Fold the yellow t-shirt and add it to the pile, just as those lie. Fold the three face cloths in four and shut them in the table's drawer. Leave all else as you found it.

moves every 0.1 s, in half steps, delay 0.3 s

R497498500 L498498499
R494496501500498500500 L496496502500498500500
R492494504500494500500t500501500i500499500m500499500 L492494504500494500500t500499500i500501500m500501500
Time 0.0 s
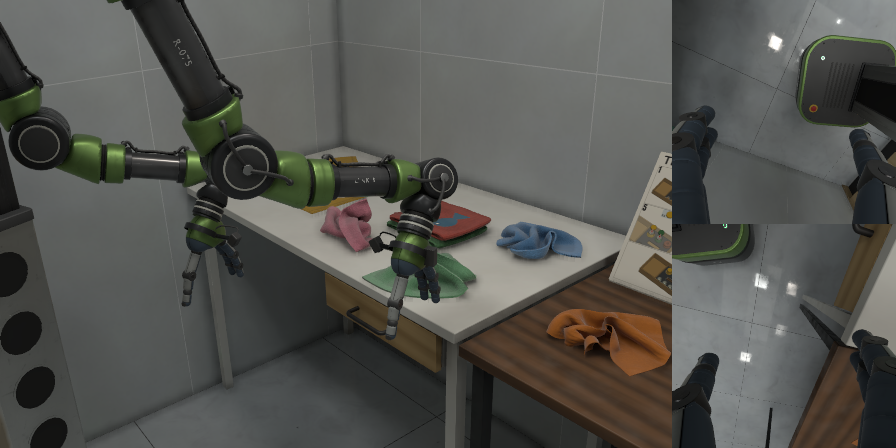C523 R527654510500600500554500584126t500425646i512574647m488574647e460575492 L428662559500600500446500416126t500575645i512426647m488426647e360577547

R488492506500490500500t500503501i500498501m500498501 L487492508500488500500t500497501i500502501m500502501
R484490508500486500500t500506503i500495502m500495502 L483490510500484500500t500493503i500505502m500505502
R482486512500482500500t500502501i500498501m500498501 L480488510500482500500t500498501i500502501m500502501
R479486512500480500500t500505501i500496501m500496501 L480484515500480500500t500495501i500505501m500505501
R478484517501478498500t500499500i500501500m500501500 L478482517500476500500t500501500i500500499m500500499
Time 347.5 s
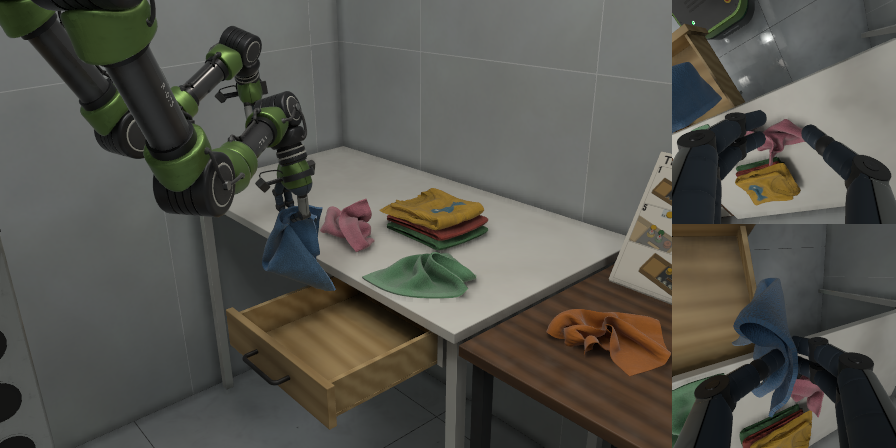C523 R470635586486592538443461572003t500492641i512513646m488513646e442585495 L446608652511599492487510599035t500526646i512475647m488475646e391583577

hold
R500496497
R500496497
hold
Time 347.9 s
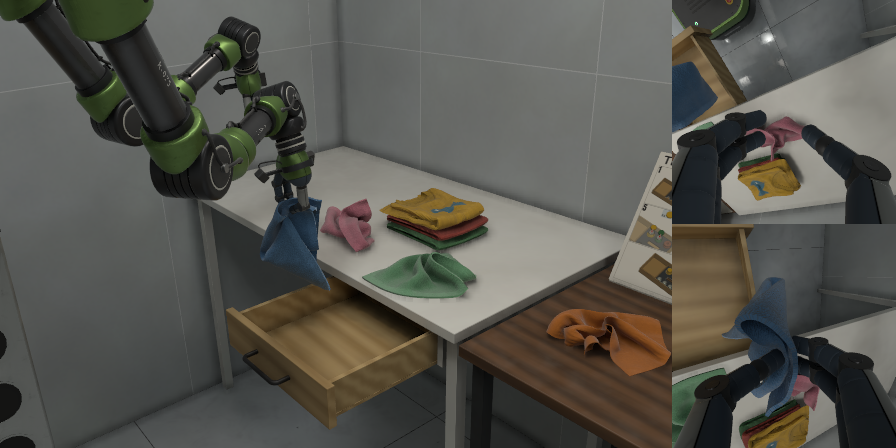C523 R470631586486592537443461573003t500492641i512513646m488513646e442578495 L446605652511599491487510599035t500526646i512475647m488475646e391576576

hold
hold
hold
hold
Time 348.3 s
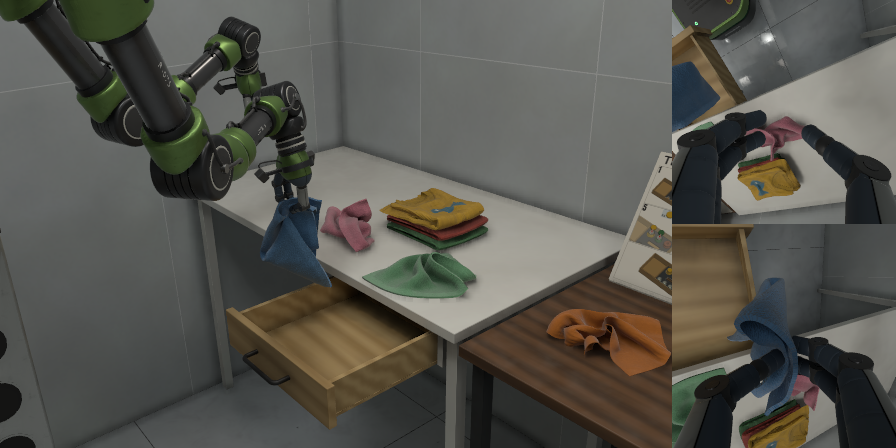C523 R470631586486592537443461573003t500492641i512513646m488513646e442578495 L446605652511599492487510599035t500526646i512475647m488475646e391576576

hold
hold
hold
hold
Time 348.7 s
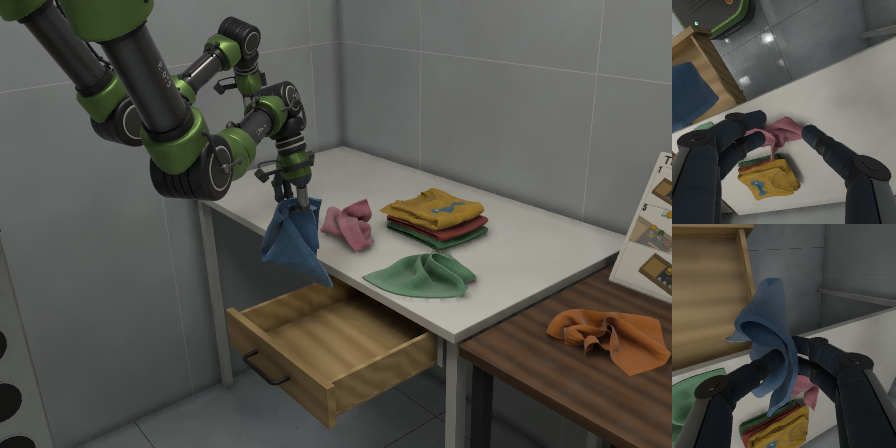C523 R470631586486592538443461572003t500492641i512513646m488513646e442578495 L446604652511599492487510599035t500526646i512475647m488475646e391576576

hold
hold
hold
hold
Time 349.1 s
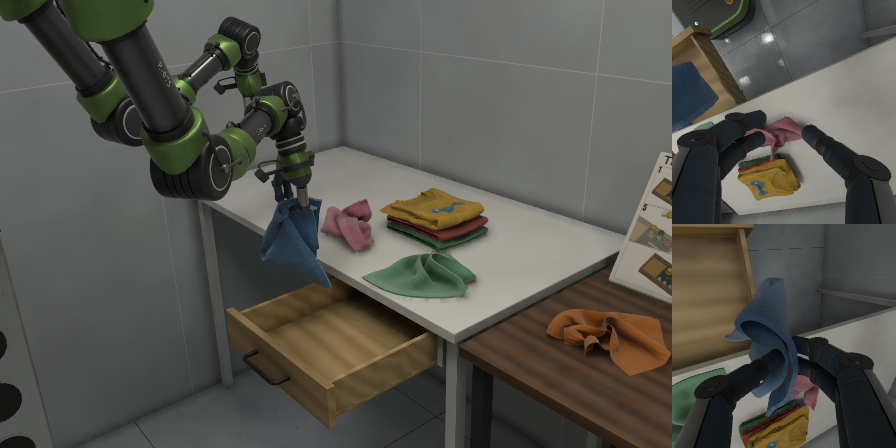C523 R470631586486592538443461572003t500492641i512513646m488513646e442578495 L446604652511599492487510599035t500526646i512475647m488475646e391576576

hold
hold
hold
hold
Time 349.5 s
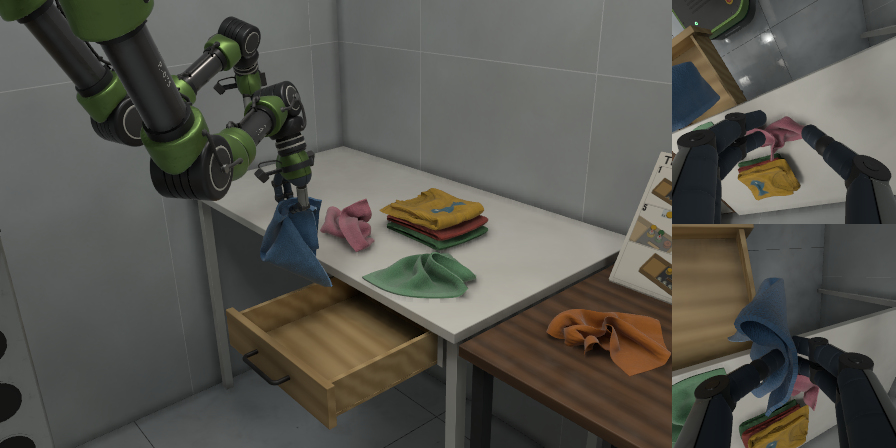C523 R470631586486592538443461572003t500492641i512513646m488513646e442578495 L446604652511599492487510599035t500526646i512475647m488475646e391576576

hold
hold
hold
hold
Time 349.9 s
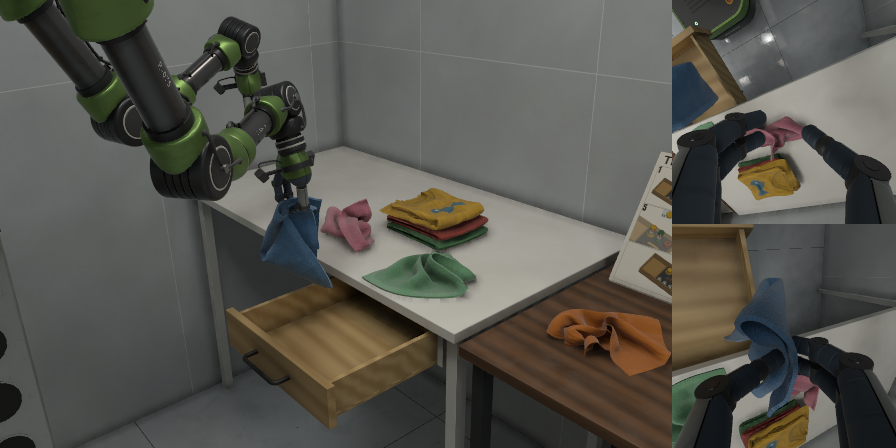C523 R470631586486592538443461572003t500492641i512513646m488513646e442578495 L446604652511599492487510599035t500526646i512475647m488475646e391576576

hold
hold
hold
hold
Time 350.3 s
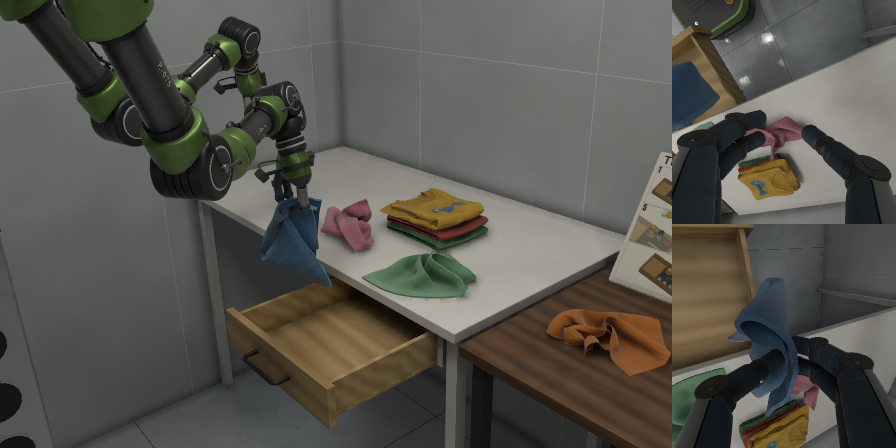C523 R470631586486592538443461572003t500492641i512513646m488513646e442578495 L446604652511599492487510599035t500526646i512475647m488475646e391576576

hold
hold
hold
hold
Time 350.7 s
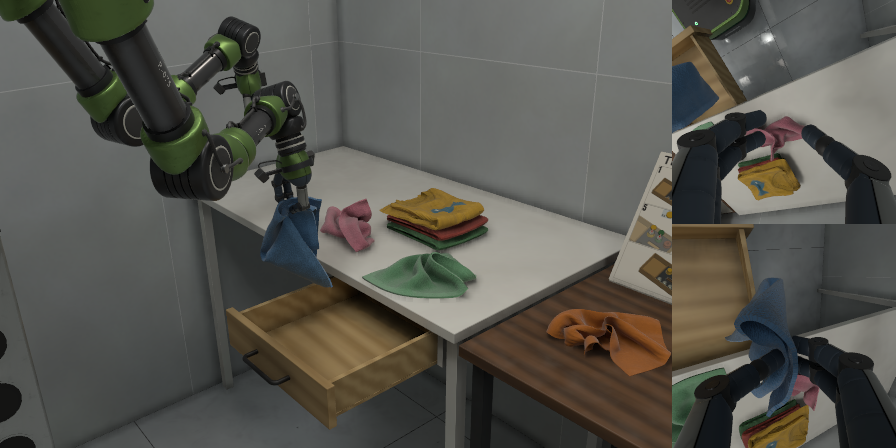C523 R470631586486592538443461572003t500492641i512513646m488513646e442578495 L446604652511599492487510599035t500526646i512475647m488475646e391576576

R505498486
R515496474
R525496458502500501500
R534494446
R541494433
R549492424502500501500
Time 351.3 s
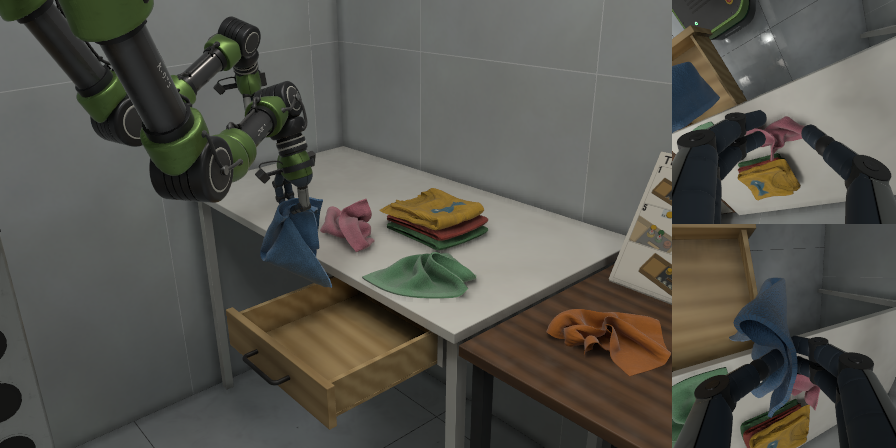C523 R471631584486592537443461572003t500492641i512513646m488513646e442578493 L446604652511599492487510599035t500526646i512475647m488475646e391576576

R551492421500500503500
R552492419
R552494419502500501500
R552494419502500501500
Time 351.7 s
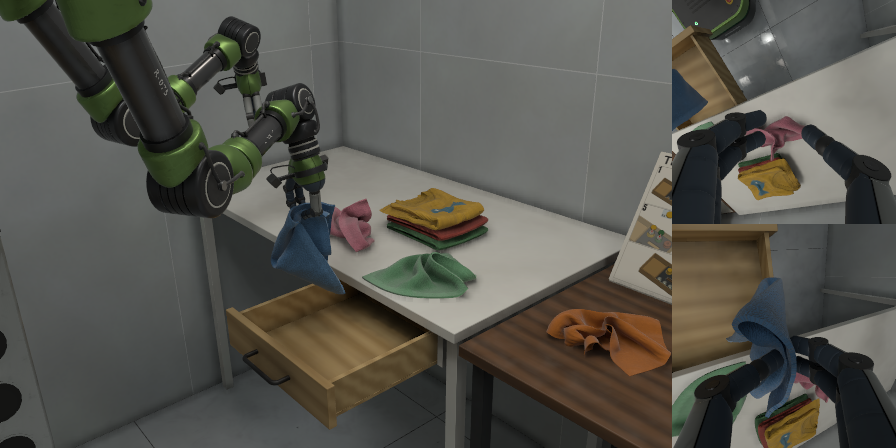C523 R478630573485591538443460572003t500492641i512513646m488513646e443582485 L446604652511599492487510599035t500526646i512475647m488475646e391576576

R552494419502500501500
R552492419502500501500
R552492419502500501500 L500498497
R550494419i500483493
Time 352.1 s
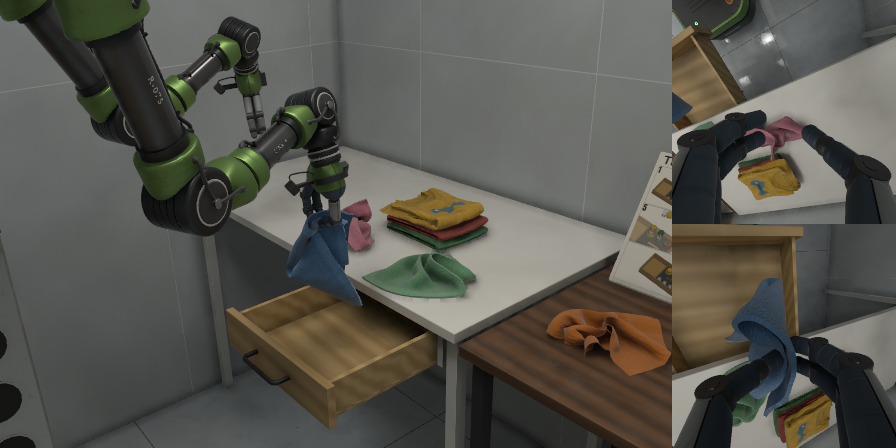C523 R488629559483591539444459572003t500493641i512513646m488513646e443585476 L446604652511599492487510599035t500526646i512475647m488475646e391576576

R546494427500500503500
R540496435
R532494449t500515492
R525496461
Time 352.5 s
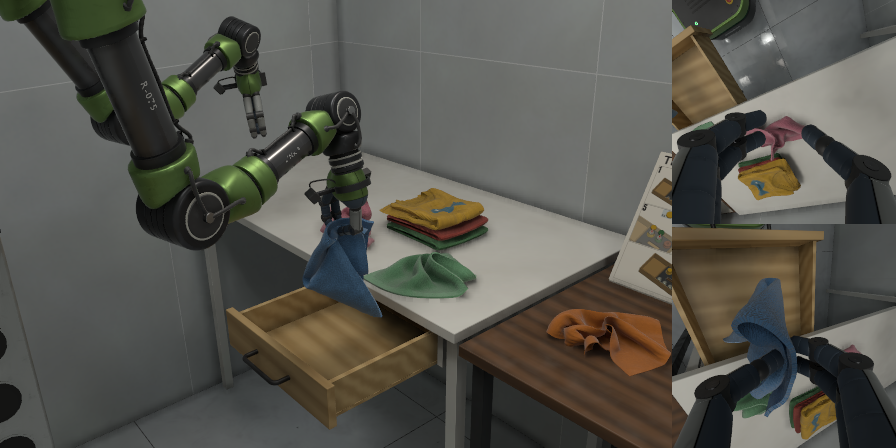C523 R497627545482590540444457571003t500493641i512513646m488513646e443586470 L446604652511599492487510599035t500526646i512475647m488475646e391576576

R513496477
R506498489
hold
hold
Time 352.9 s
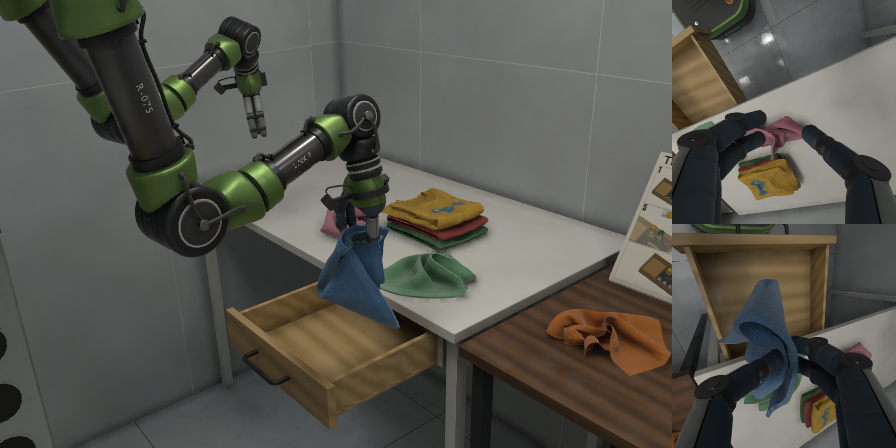C523 R504627535481590540445456571003t500493641i512512646m488513646e443586466 L446604652511599492487510599035t500526646i512475647m488475646e391576576

hold
R498504499 L500504497
R498518499e502518501 L500516497e502516501
R497536498e502536501 L500536497e502534501
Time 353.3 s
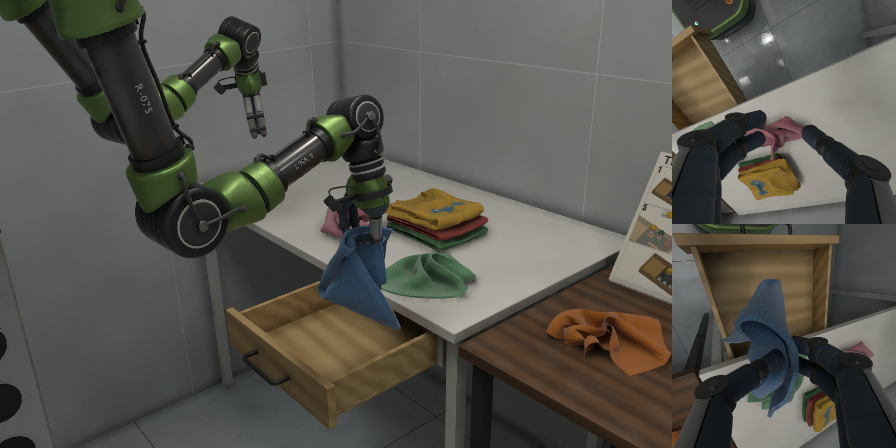C523 R505627534481590540445457571003t500493641i512512646m488513646e443586466 L446604652511599492487510599035t500526646i512475647m488475646e391576576

R497552498e500550500 L498552499e502548501
R498556499e500550500 L498556499e500550500
R500554497e502548501 L498552499e500548500
R500548497e502548501 L498546499e502548501
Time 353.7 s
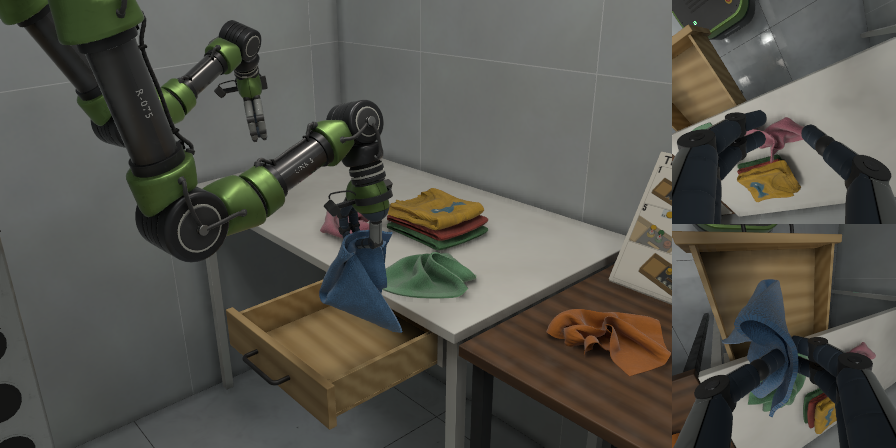C523 R504630534481590540445457571003t500493641i512512646m488513646e443589466 L446608652511599492487510599035t500526646i512475647m488475646e391579576

R500538497e503548502 L498536499e502546504
Re505536504 L500520497e504534505
R498506499 L500506497
hold
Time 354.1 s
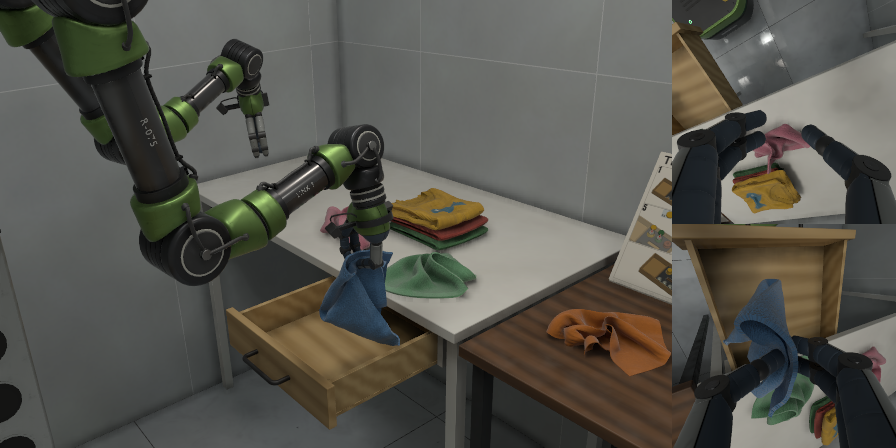C523 R505640534481590540445457571003t500493641i512512646m488513646e443598466 L446618652511599492487510599035t500526646i512475647m488475646e390588576

hold
hold
hold
hold
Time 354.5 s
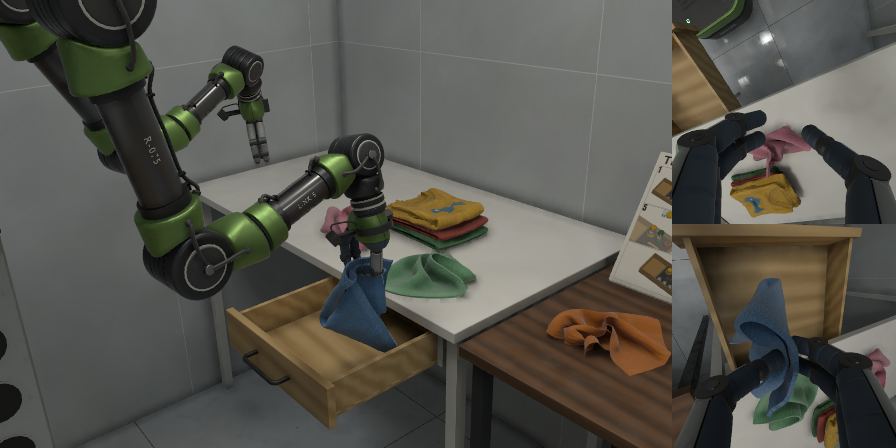C523 R504643534481590540445457571003t500493641i512512646m488513646e443603466 L447620652511599492487510599035t500526646i512475647m488475646e391593576

hold
R499508502
R496516502
R492528507
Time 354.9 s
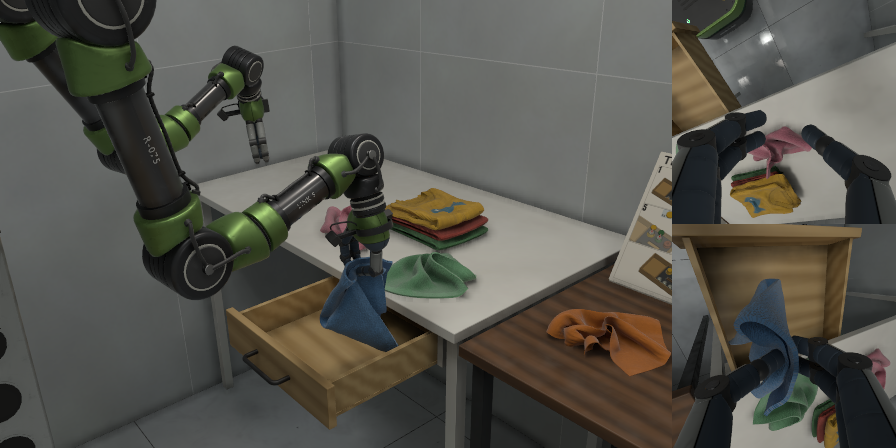C523 R504643534481590540445457571003t500493641i512512646m488513646e443603466 L446621652511599492487510599035t500526646i512475647m488475646e391593576

R490538510502500501500
R487546513
R486550515
R484552518504500501500
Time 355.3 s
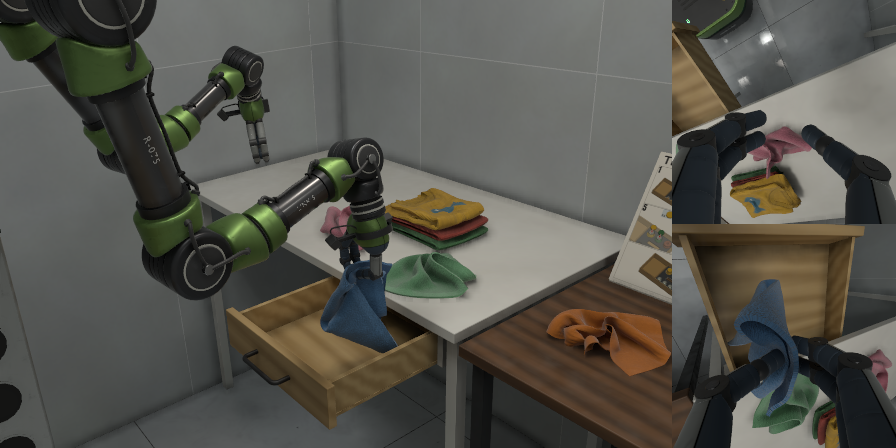C523 R504646534481590540445457571003t500493641i512512646m488513646e443603466 L446621652511599492487510599035t500526646i512475647m488475646e391593576

R483552519506500502500
R481552521506500505500
R481550521505502504500
R481550521506500505500
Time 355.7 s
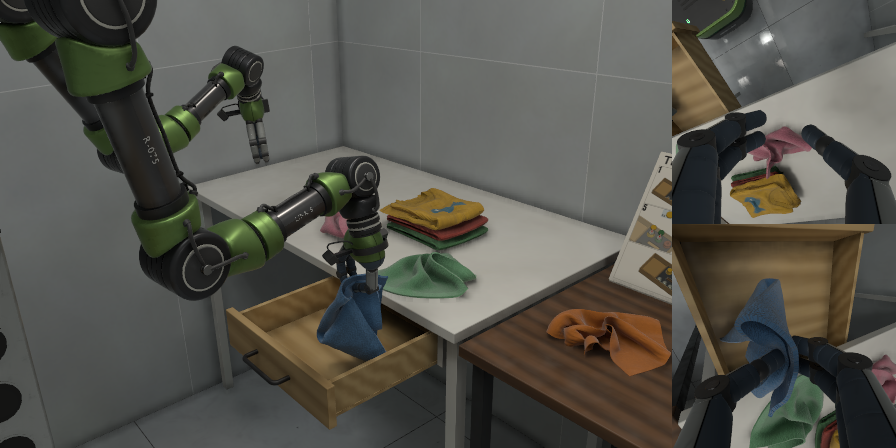C523 R502655537481589541445456571003t500493641i512512646m488513646e442603466 L446621652511599492487510599035t500526646i512475647m488475646e391593576

R481550521508500503500
R481546521508500503500
R483540519506500505500t500515493
R485530516505500504500
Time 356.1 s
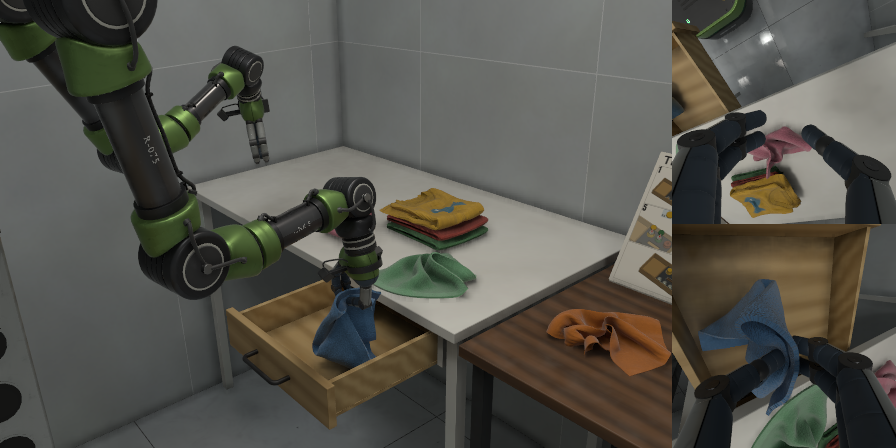C523 R498664542478587544446452569003t500493641i512512646m488513646e442603467 L446621652511599492487510599035t500526646i512475647m488475646e391593576

R489522511503500502500
R492512507i500483492
Rm500482492
R498500499
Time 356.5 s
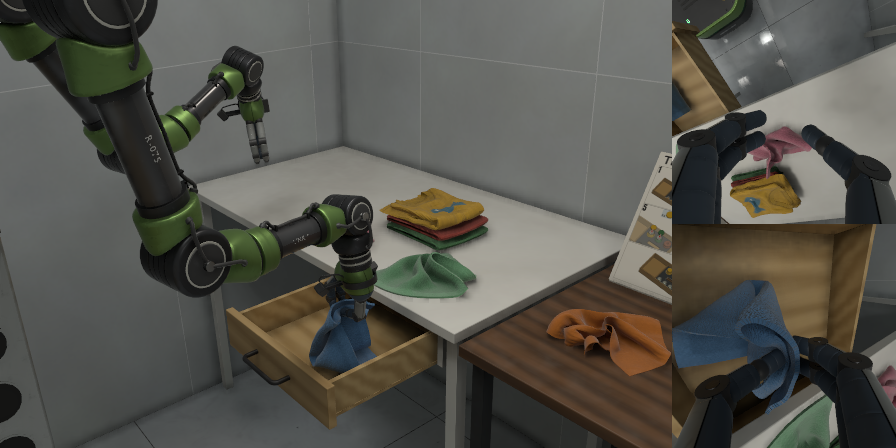C523 R495672546476585547447448567003t500493641i512513646m488513646e442603468 L446621652511599492487510599035t500526646i512475647m488475646e391593576

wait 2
R498484499498498499500 L498498493501502498500
R497466500498496496500 L497496488503504500500t500499500
R496446502495492494500 L496496479504506498500i500501500m500501500
R496434502493490492500 L497494475506508499500
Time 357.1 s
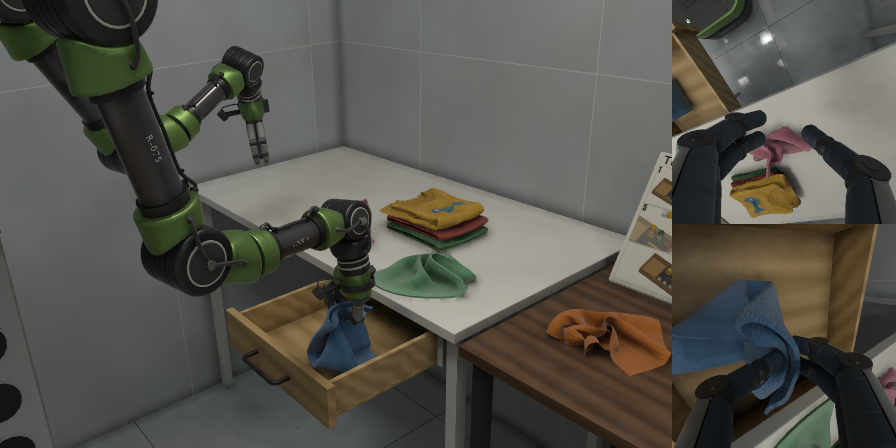C523 R495674547475584548448447567003t500493641i512513646m488513646e442603468 L446621652511599492487510599035t500526646i512475647m488475646e391593576

R496422502489486491500 L497494468506510499500
R493414502487484490500 L497492465507512500500t500499500
R493408502485478486500 L497492458508514499500
R494408501486474482500t500516492 L495492454508518499500
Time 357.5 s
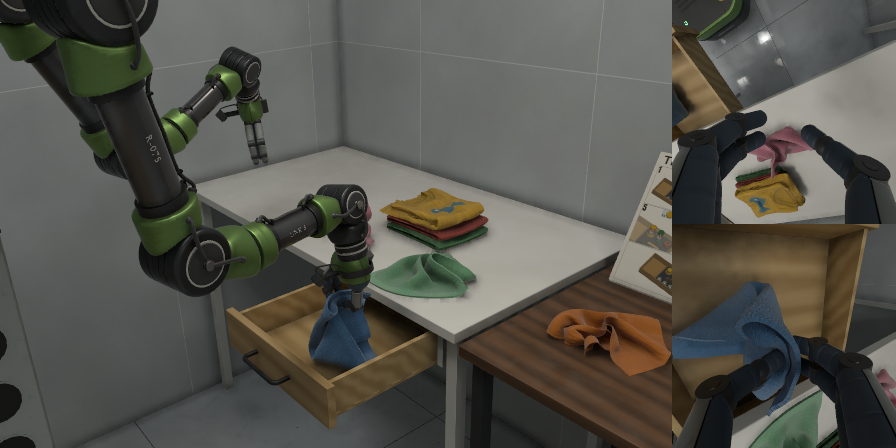C523 R494666547476587544443451566003t500493641i512513646m488513646e441603468 L446620649512599493490508599033t500525646i512475647m488475646e389594573

R492414497487468480500 L495492451508518499500i500501500m500501500
R491420495489464479500 L495490451508518499500t500499500m500501500
R489426494490462480500 L496492449510518497500i500501500
R488430493490462480500 L495492451511518499500
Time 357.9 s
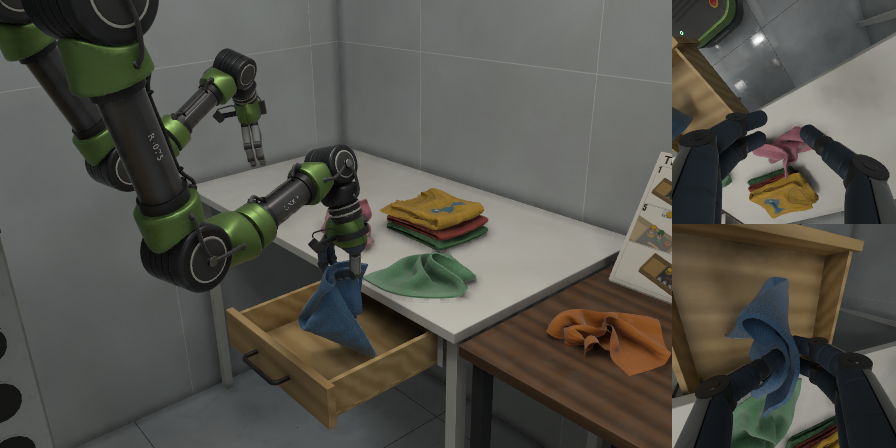C523 R493650547479592534431462562003t500493642i512513646m488513646e442602470 L446619642511599497499503600032t500525646i512475646m488476646e386597567

R489436491489462479500 L495492451511518499500i500501500m500501500
R489442491489462479500 L495490451510518500500t500499500m500500501
R491446493492462478500 L495492451508518499500i500501500m500501500
R489450494494462478500 L495492451508518499500
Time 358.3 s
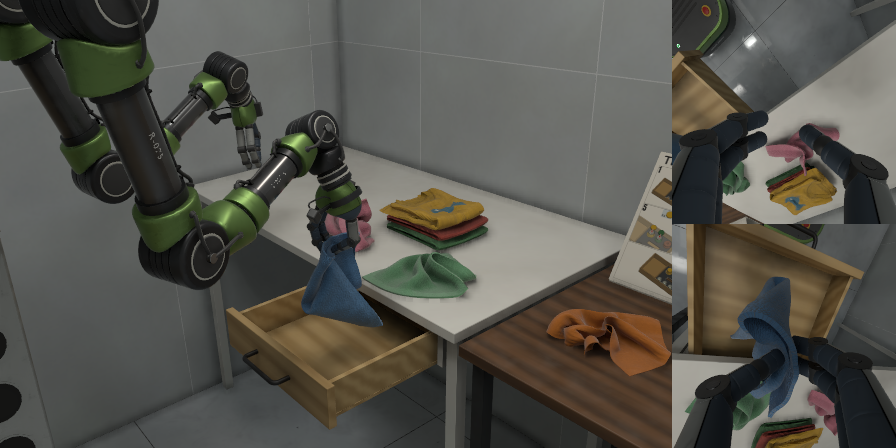C523 R492636546485596523415476546003t500493642i512513646m488512646e441602471 L445618634512599502511497599030t500524646i512476646m488476646e381601560

R489454494494462478500 L495492451508518499500i500501500
R489456494497462478500i500483492 L496490449510518497500t500499500i500500501
R489458494497462478500 L495492451510518497500i500501500m500501500
R489460494499460479500 L495492451511518499500i500501500m500500501
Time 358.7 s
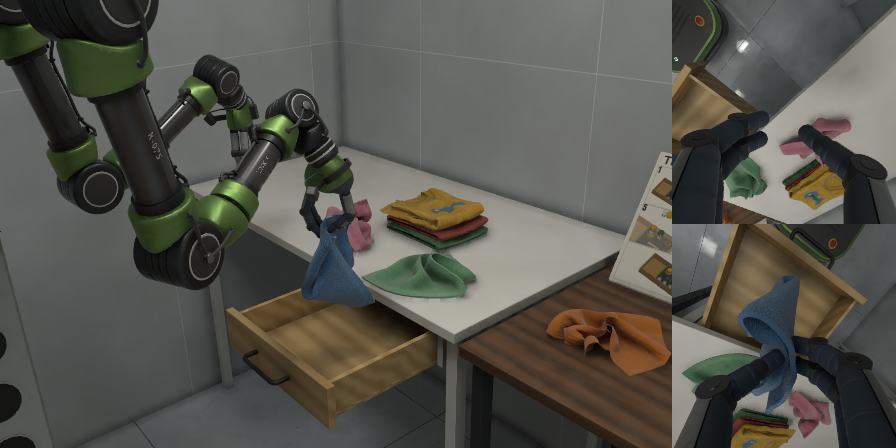C523 R491627545493599516405489528003t500493642i512512646m488512646e439603471 L444617626513599506520491597029t500523645i512477646m488477647e376603553

R489462494499460479500 L495492451510518500500m500502500
R490464497499462479500 L495492451508518499500i500501500
R490470497499464479500 L495492454508516499500
R490476497499468482500 L495494458508514499500
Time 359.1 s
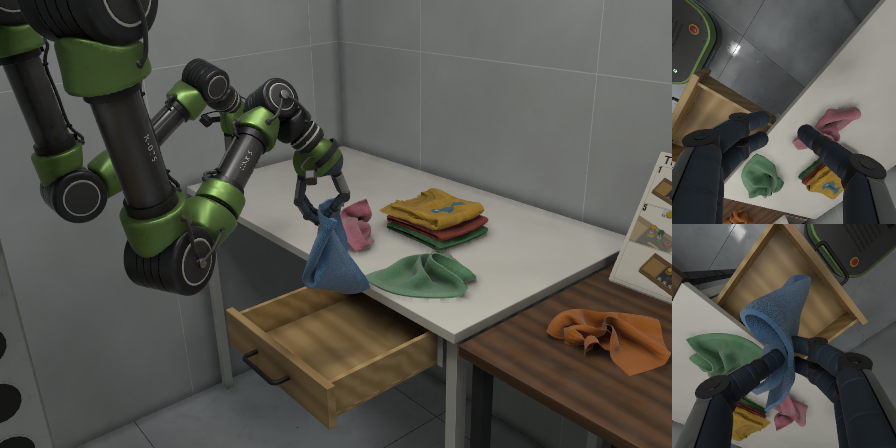C523 R489619544505599513400504501002t500492642i512512646m488512646e436603468 L444615617515598512533484593027t500522645i512478647m488477647e370604547

R491482495499472484500 L497494465507512498500i500501500
R494486498500476487500 L498496470506510499500
R494488498500482490500 L498496476503508500500
R496492499499486492500 L497496480503508500500
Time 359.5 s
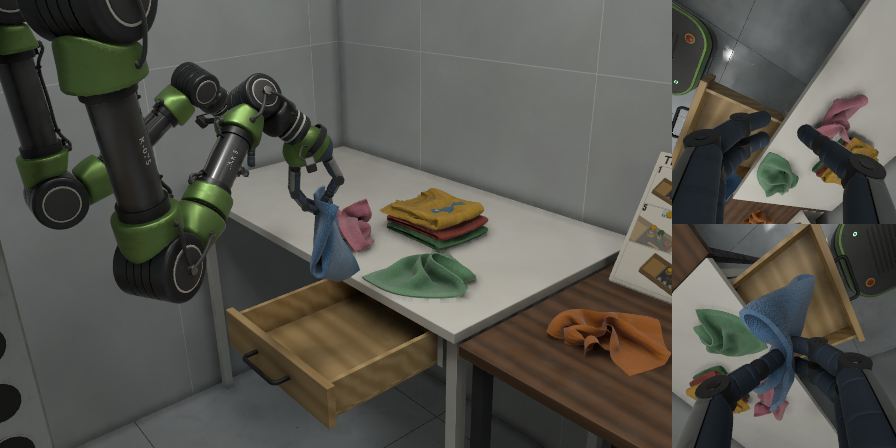C523 R487613544514598514404517479002t500493642i512512646m488512646e433604463 L443614608517597516542478588026t500522645i512479647m488479647e363605542

hold
R498498499500496497500
hold
hold
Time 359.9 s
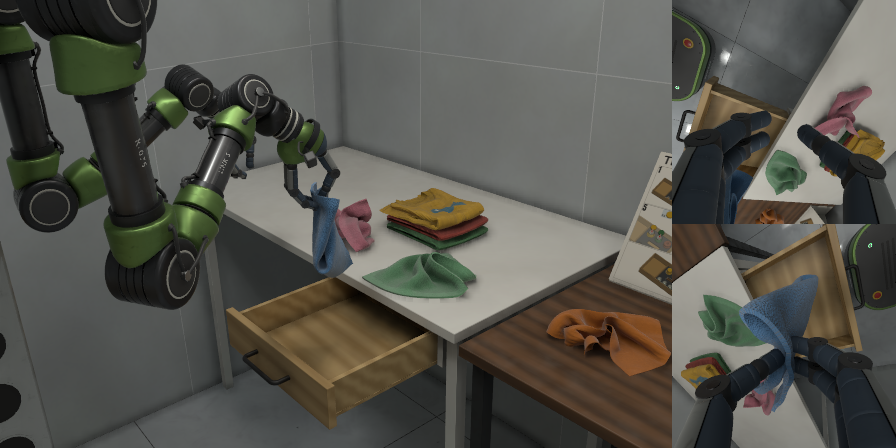C523 R487611544519597515409524467002t500493642i512512646m488512646e432604460 L443613604518597518547476585026t500522645i512479647m488479647e360605540

hold
R497492498e500494500 L500494497e502494501
R497478498e500480500 L500480497e502480501
R498460499e502464501 L498460499e502464501
R498446499e502452504 L498446499e503454502
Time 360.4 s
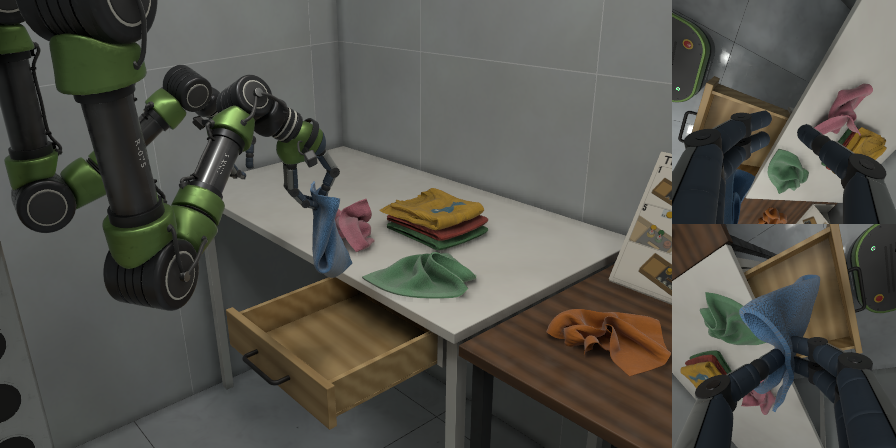C523 R487611544520597515410524465002t500493642i512512646m488512646e432604460 L443613603519597518548475584026t500522645i512479647m488479647e359605539

R500440497e504450505 L498440499e505450504
R500442497e502450504 L498442499e505450504
R500452497e500450500 L498452499e500450500
R498470499e498458493 L498470499e495458496
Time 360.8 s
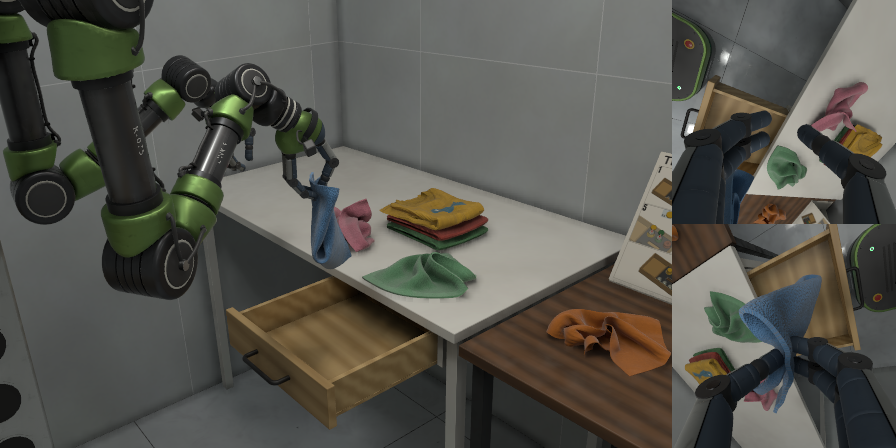C523 R486606544520597516410524465002t500493642i512512646m488512646e432599460 L443608603519597518548475584026t500522645i512479647m488479647e360599539

hold
hold
hold
hold
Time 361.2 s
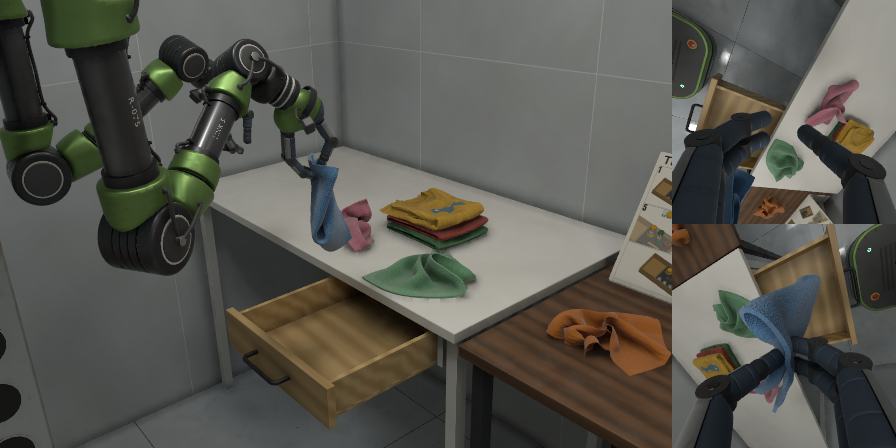C523 R487596544520597516409524465002t500493642i512512646m488512646e432590460 L443598604519597518548475584026t500522645i512479647m488479647e360591539

hold
hold
B500501500
B501506500
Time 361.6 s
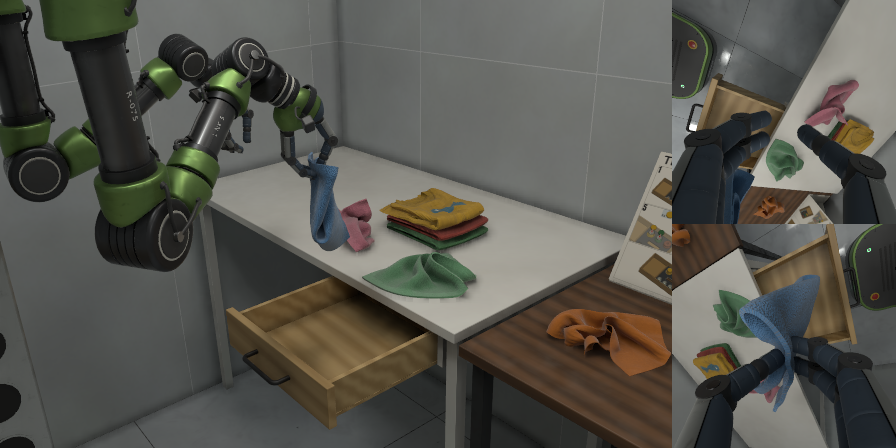C523 R487596544520597515409524465002t500493642i512512646m488512646e432589460 L443598603519597518548475584026t500522645i512479647m488479647e359590539

B504514500
B506524500
B509533500
B511541500
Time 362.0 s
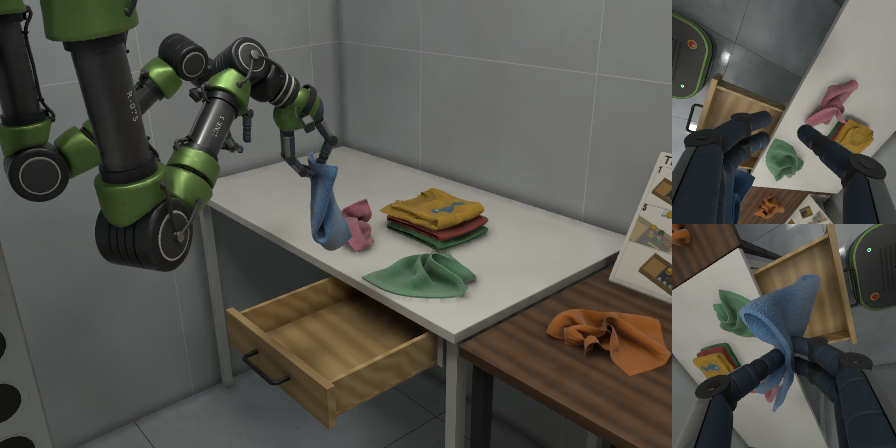C523 R486596544520597516409524465002t500493642i512512646m488512646e431589461 L443598604519597518548475584026t500522645i512479647m488479647e359590540

B512548501
B513554501
B515558500
B516561500
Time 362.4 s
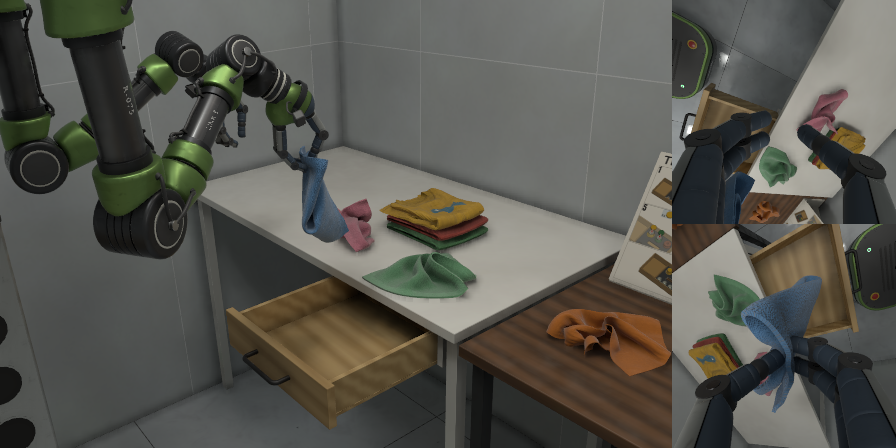C523 R481596557520597516409524465002t500493642i512512646m488512646e426589474 L437598617519597518548475584026t500522645i512479647m488479647e353590553

B516563501
B516563501
B515561500
B515559500
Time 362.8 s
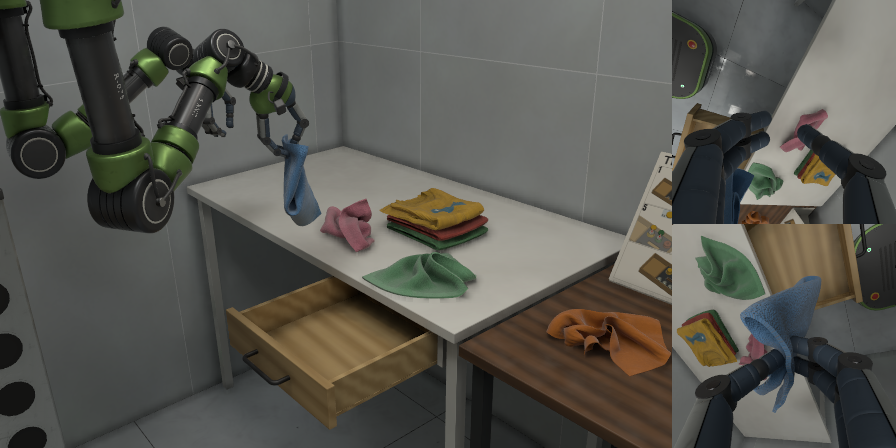C523 R472596578520597516410525465002t500493642i512512646m488512646e415589498 L428598638519597518548475584026t500522645i512479647m488479647e343590577

B514555500
B512549500
B510542500
B509535501
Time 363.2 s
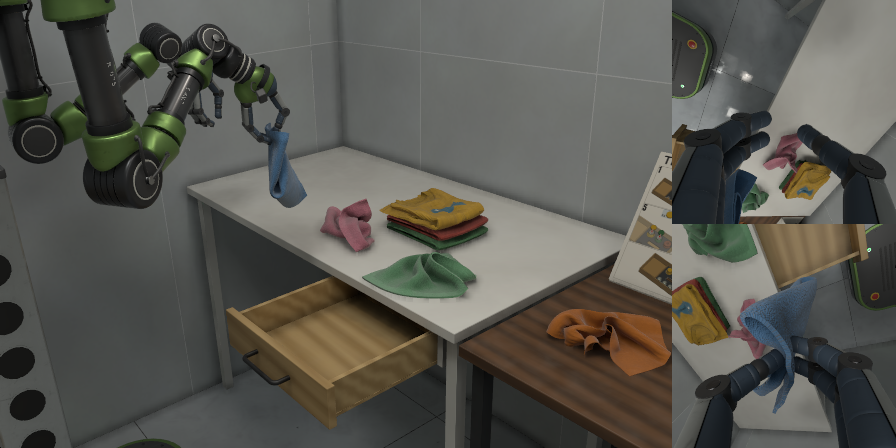C523 R459596608520597515410524465002t500493642i512512646m488512646e404589523 L415598668519597517547476585026t500522645i512479647m488479647e331590603

B507526501
B505517500
B502508500
B504503500
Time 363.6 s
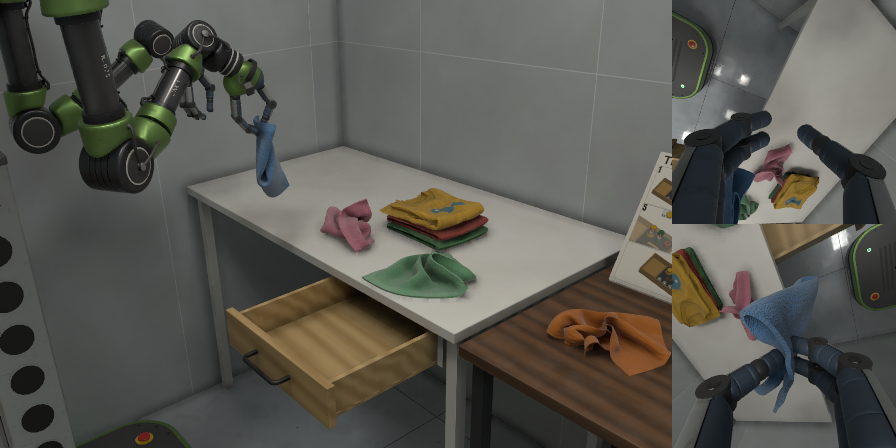C523 R450596626520597515410525465002t500493642i512512646m488512646e396589541 L406598686519597517547476585026t500522645i512479647m488479647e323590621

L501496493 B511505500
B521510500
B530516500
B538521500
